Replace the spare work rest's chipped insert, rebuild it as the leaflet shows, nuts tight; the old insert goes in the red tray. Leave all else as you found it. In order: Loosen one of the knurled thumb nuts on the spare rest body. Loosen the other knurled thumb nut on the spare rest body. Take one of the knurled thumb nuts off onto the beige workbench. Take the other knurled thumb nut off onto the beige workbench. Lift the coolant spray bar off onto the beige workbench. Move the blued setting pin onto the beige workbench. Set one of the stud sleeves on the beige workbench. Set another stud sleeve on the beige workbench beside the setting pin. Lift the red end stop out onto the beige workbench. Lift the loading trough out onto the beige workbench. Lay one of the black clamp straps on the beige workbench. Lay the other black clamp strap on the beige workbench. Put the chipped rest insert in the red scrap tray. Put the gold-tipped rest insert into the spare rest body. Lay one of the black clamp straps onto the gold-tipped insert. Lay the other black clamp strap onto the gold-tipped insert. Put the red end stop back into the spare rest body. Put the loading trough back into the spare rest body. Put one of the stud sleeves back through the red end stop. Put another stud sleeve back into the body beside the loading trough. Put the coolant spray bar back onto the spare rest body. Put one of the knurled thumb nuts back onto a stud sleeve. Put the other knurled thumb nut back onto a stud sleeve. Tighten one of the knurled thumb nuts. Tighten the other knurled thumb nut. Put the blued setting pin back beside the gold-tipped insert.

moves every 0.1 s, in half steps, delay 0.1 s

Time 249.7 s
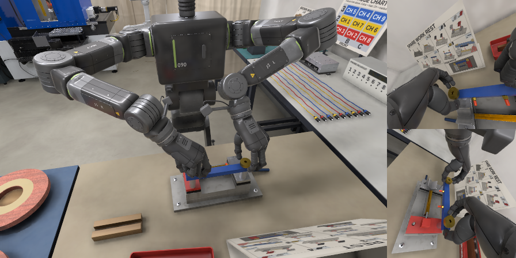C539 R495615348499600500598501483038t515520624i524573625m507573626r490540566l479539560e404555388 L535615355500600499441500581037t515479624i524427625m507427625r490460566l478461559e588540412

R501498504502398500500 L500498502500400500500
R502498502500402498500 L499498504500404500500e431526467
R504498503500420498500t500502500i500499500m499497499 L501498504500420500500t500499500i500501500m500501500
R501498504498448500500t500505500i500495500m499494499 L501498504500448500500t500496500i500504500m500504500
R501498504498470502500 L501498504500472500500
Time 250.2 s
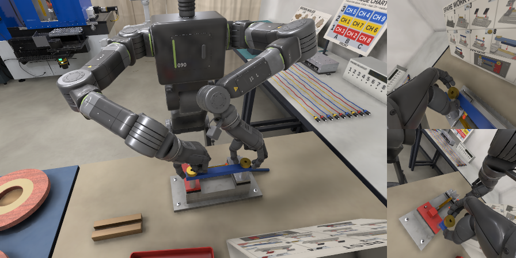C539 R495615348501600501584499555036t515521624i524572625m506571625r490540566l479539560e418567383 L535615355500600499402500518036t515478624i524427625m507427625r490460566l478461559e571544404

Rt500504500i500495500m500495500 L499498504t500496500i500504500m500504500
R502498502500504502500t500504500i500495500m500501500 L500500502502504500500t500496500i500504500m500504500
R500498502500522502500t500504500 L500500502502522500500i500504500m500504500
R500498502500540500500t501506499i499498499m500497499 L500500502500540500500t500499500i500501500m500501500e521482510
R500500502500566500500t502513497i498495498m500493498r500500497l500500497 L500498502500566500500t500490498i499504499m500503499r500499498l501500499
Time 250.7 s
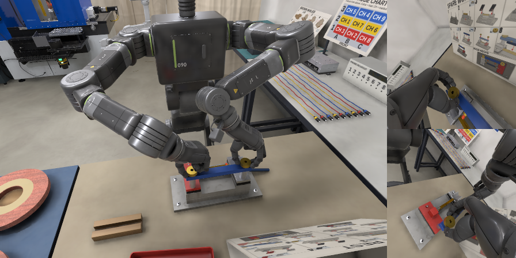C539 R495615348500600500584500554028t514526625i525567626m506569625r490540566l479539560e420567383 L535615355500600500402500520027t516474624i524432625m507432625r490460566l478461559e570545404

R500500502500592500500t502510497 L500498502500592500500t501482495i499508498m499507497r500500497l501500497
R500498502500600500500t502511497i499494499r500500497e427464524 L502498502500600500500t501480493i499509497m499509496r500500497e571482533
R500498502498594500500t502512496i499492498m500494498r500500497l501501498 L502498502500594502500t501480493i499511497m500511496r500500497l501500497
R500498502498588500500t502515496i499491498m500493498l501501498 L502498500500586502500t501480494r500500497e566488538
R500498502500582500500t502517495i498490497m500491497r500500497l501501498 L502496500500580502500m500510497r500500497l500500498
